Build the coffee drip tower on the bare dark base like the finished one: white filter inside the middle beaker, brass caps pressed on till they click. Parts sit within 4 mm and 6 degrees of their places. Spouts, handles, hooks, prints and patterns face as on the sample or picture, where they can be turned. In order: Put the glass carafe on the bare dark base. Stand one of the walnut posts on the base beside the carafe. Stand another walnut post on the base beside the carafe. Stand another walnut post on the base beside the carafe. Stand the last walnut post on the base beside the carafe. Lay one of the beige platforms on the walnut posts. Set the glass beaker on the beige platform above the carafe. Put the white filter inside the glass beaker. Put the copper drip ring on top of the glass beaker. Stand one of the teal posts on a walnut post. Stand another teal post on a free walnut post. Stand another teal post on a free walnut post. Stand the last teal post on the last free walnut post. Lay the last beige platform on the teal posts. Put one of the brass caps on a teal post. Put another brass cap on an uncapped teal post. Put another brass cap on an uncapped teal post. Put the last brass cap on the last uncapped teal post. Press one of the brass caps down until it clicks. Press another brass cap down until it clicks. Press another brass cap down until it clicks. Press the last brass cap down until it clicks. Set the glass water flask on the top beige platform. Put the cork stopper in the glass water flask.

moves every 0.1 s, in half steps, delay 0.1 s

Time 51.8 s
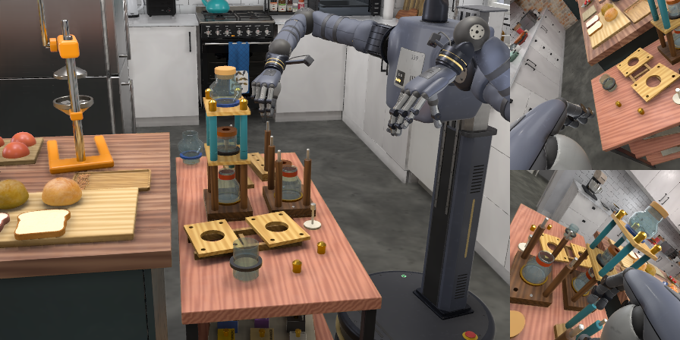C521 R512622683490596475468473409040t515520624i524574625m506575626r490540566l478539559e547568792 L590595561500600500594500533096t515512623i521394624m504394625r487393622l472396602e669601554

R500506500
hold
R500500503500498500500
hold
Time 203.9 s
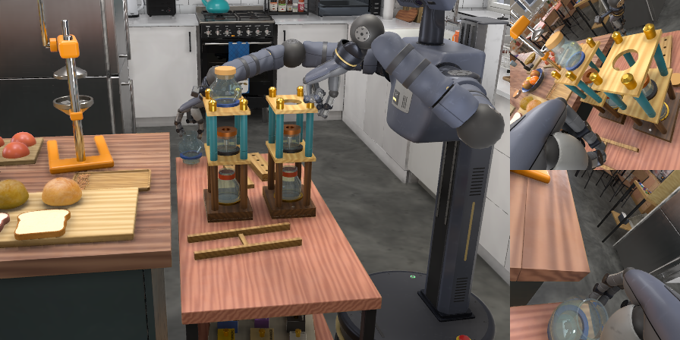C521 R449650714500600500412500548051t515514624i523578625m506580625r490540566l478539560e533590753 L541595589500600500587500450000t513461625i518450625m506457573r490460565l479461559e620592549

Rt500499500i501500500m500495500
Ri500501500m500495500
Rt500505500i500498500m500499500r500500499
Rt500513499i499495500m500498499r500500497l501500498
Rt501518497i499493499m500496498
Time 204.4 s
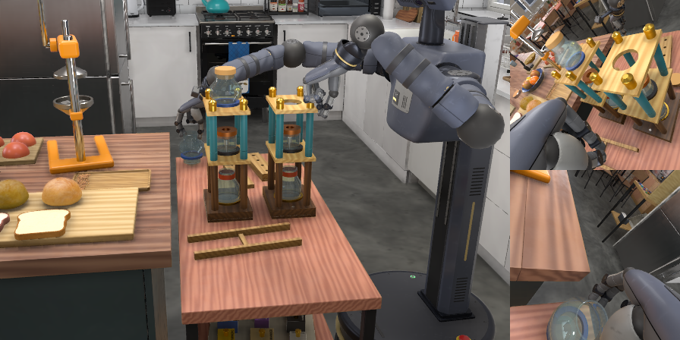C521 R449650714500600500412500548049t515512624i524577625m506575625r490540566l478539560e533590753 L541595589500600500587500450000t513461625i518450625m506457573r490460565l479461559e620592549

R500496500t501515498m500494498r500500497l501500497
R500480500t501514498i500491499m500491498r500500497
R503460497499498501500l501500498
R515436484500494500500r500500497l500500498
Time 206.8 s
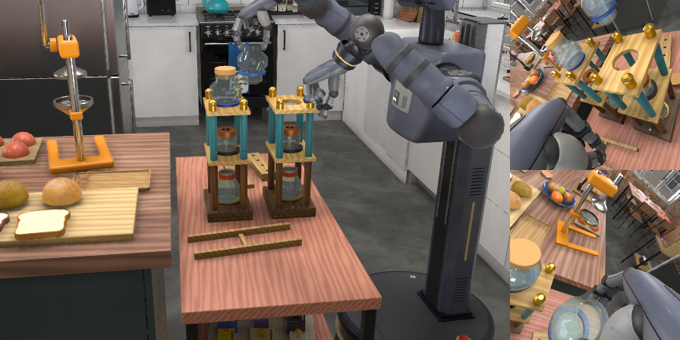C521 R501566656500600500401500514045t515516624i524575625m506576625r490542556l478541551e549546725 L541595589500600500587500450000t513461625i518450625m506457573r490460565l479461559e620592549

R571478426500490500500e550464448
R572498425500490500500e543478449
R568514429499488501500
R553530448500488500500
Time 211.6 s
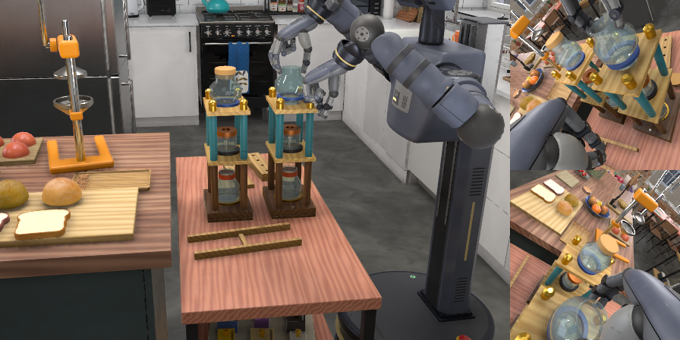C521 R525579631500600499400500498046t515516624i524575625m506576626r490543556l478541551e556543712 L541595589500600500587500450000t513461625i518450625m506457573r490460565l479461559e620592549

R501506501
R501502501
hold
hold
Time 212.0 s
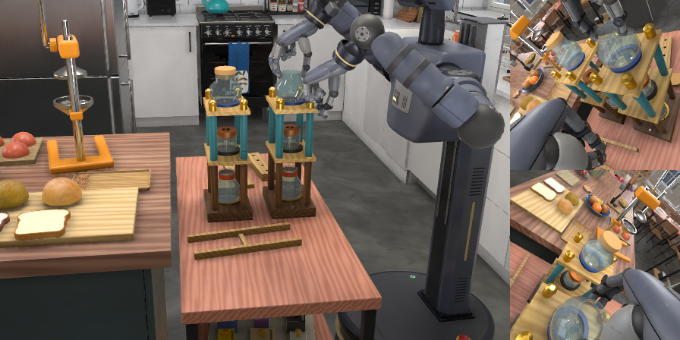C521 R525581631500600499400500498045t515516624i524575625m506576626r490543556l478541551e555544713 L541595589500600500587500450000t513461625i518450625m506457573r490460565l479461559e620592549

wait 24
R500500500t501511498i499494499m500494498
R500498500t500504500i500498500m500498500
Rt500499500i500501500m500501500
R500494500t500498500i500502500m500503500
R500482500t500497500i500504500m500504500
R500468503t500496500i500504500m500504500
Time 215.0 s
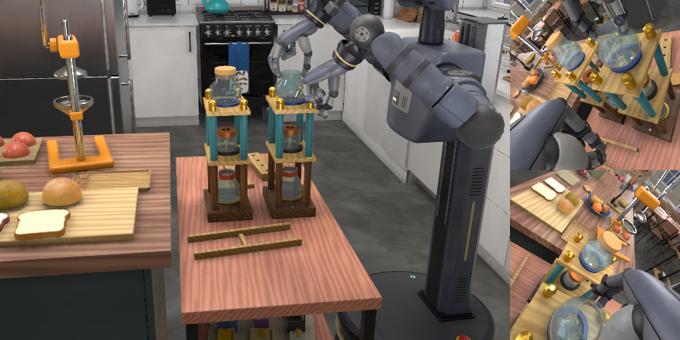C521 R525580631500600499400500498050t515513625i524577626m506578626r490543556l478541551e555544713 L541595589500600500587500450000t513461625i518450625m506457573r490460565l479461559e620592549

R499470511t500490500i500512500m500511500r500498504l500500503
R500482524500498500500i500511500m500511500r500499503l500499503
R500502551r500498507l501498506
R498520574500496500500r500499504l501499504
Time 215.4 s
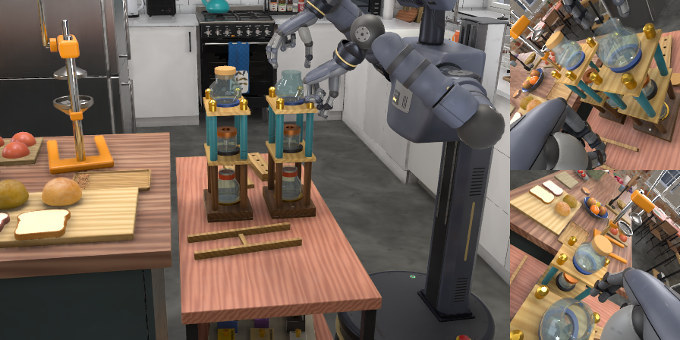C521 R525575634500600499400500497068t515505625i524588626m506588626r490541558l478541553e556542715 L541595589500600500587500450000t513461625i518450625m506457573r490460565l479461559e620592549

R498538585500496500500l500500503
R499552586500496500500r500500502l500500502
R503568575501494499500r500500502
R505582560501494499500r500500502
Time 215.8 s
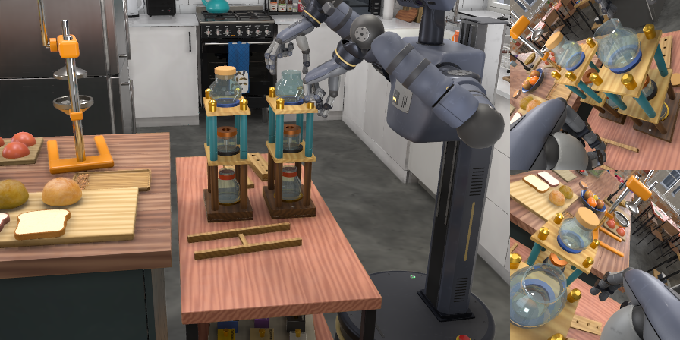C521 R525585653499600499400499494073t515503624i524590626m506591626r490540563l478540558e550543734 L541595589500600500587500450000t513461625i518450625m506457573r490460565l479461559e620592548

R506590543501496499500r500500502l501500501
R506596534501496499500r500500502
R506598524500494500500
R505600517500494500500l500499501
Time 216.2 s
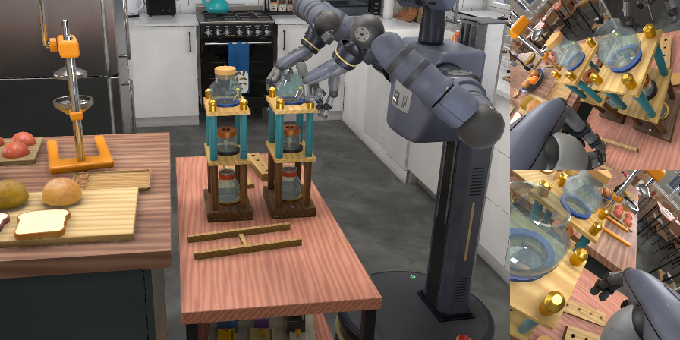C521 R526606663500600499401500490073t515503624i524590626m506591626r490540566l479540559e544551746 L541595589500600500587500450000t513461625i518450625m506457573r490460565l479461559e620592548

R503602513500496500500e482538500
R502602509500496500500
R504602507500494500500
R504602507500494500500
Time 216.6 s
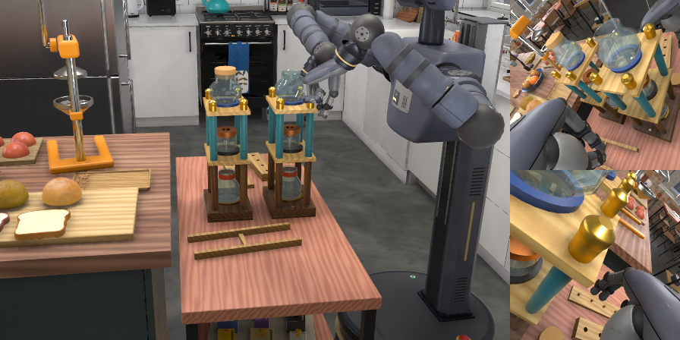C521 R527629665500600499401500486073t515503624i524590626m506591626r490540566l478539560e540560747 L541595589500600500587500450000t513461625i518450625m506457573r490460565l479461559e620592549

R504602507501496501500
R504600507501496501500
R502592506500496500500
R503580503500496500500
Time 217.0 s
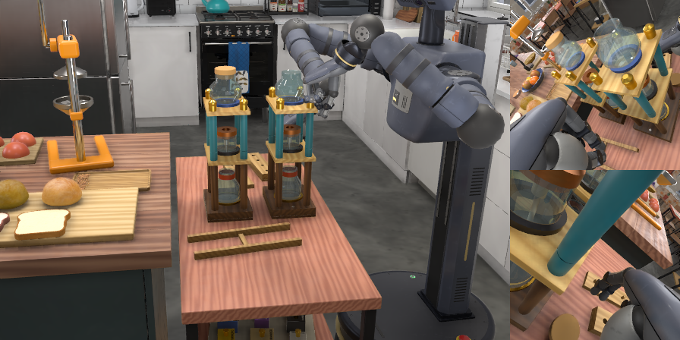C521 R528649667500600500402500482073t515503624i524590626m506591626r490540566l478539560e535572745 L541595589500600500587500450000t513461625i518450625m506457573r490460565l479461559e620592549

R501558501
R500538500
R500518500
hold
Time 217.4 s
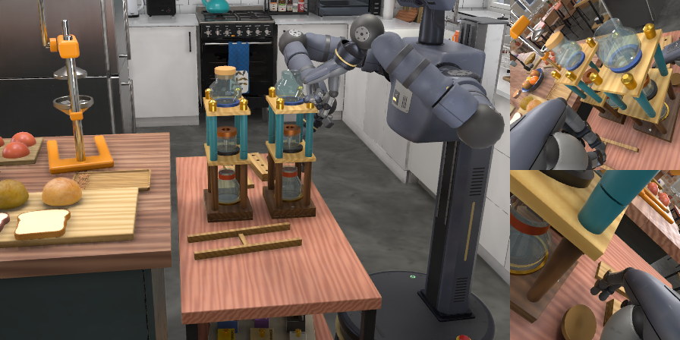C521 R528662667500600500402500481073t515503624i524590626m506591626r490540566l478539560e533581743 L541595589500600500587500450000t513461625i518450625m506457573r490460565l479461559e620592549

hold
hold
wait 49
R500508500t500505500i500496500m500495500
R500518500
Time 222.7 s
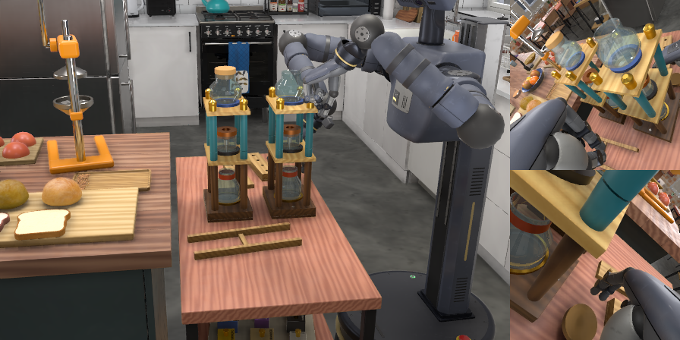C521 R528663667500600500402500481073t515503624i524590626m506591626r490540566l478539560e533581743 L541595589500600500587500450000t513461625i518450625m506457573r490460565l479461559e620592549

R500524500499498499500i500496500m500495500
R500524500t500504500i500496500m500495500
R501518501500500500500t500504500i500496500m500495500
R500512500t500504500i500495500m500494500
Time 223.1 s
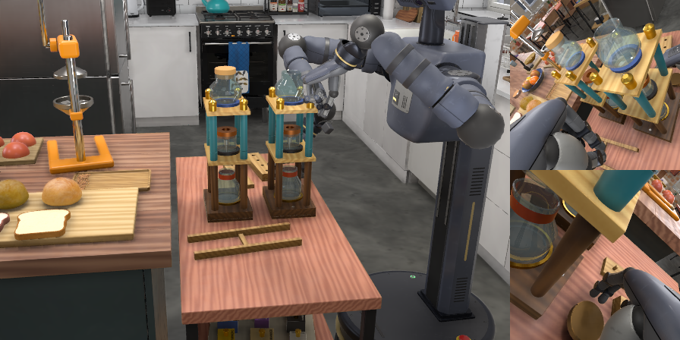C521 R528668667500600499402500480063t515508624i524585626m506585626r490540566l478539560e533584743 L541595589500600500587500450000t513461625i518450625m506457573r490460565l479461559e620592549

R500506500t500504500i500495500m500494500
Rt500504500i500495500m500494500
Rt500504500i500495500m500494500
Rt499499500i500495500m500499500
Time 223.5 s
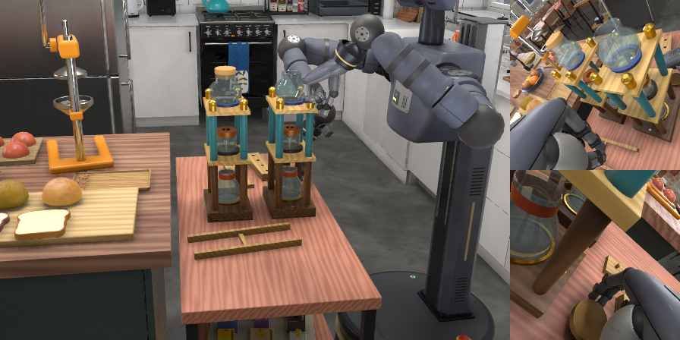C521 R528669667500600500402500480052t516512624i524579626m506578626r490540566l478539560e533585742 L541595589500600500587500450000t513461625i518450625m506457573r490460565l479461559e620592549

Ri500498500m500500499
R500496500t500507499i499498499m500496498r500500499l501500499
R500482500t501516498i499495499m500492498r500500497l501500497
R500462500t502520498i499493499m500491498
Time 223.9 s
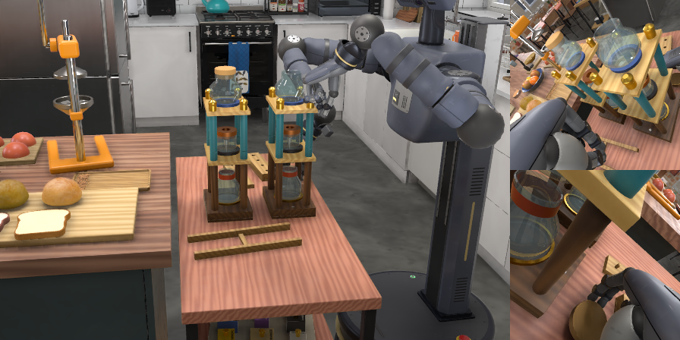C521 R528669667500600500402500480050t515511624i524577626m506576625r490540566l479539560e533585742 L541595589500600500587500450000t513461625i518450625m506457573r490460565l479461559e620592549

R500436500i499492499m500491498r500500497l501500497
R497414500t501518498i499490499m500490498r500500497l501501497
R497404500e516432515
R496398498r500500497l500500498e519434515
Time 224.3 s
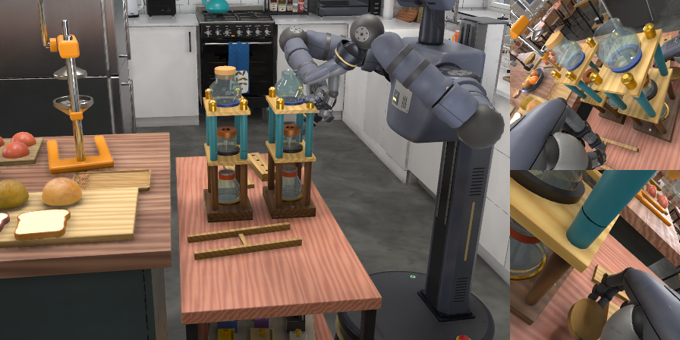C521 R528656667500600499402500480047t515514625i524577625m506575625r490540562l479539556e534577745 L541595589500600500587500450000t513461625i518450625m506457573r490460565l479461559e620592549

R495396497t501518497r500500497l500500498
R493398498
R493398498
R493398498m500493498r500501498l500501498
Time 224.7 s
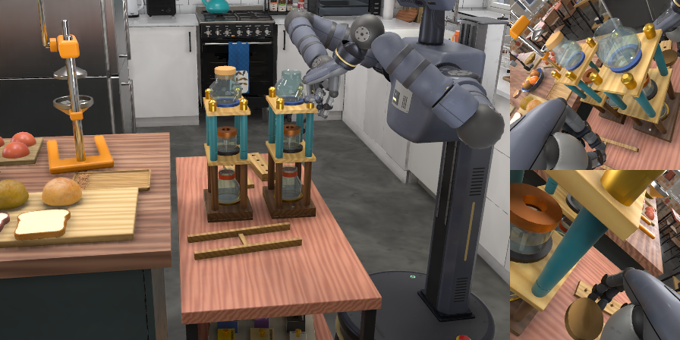C521 R527636666500600500402500480046t515514624i524577626m506573625r490540559l479539553e538563749 L541595589500600500587500450000t513461625i518450625m506457573r490460565l479461559e620592549

R493398495
R493398493
R495398488r500501499l500501499
R497398484e525456489
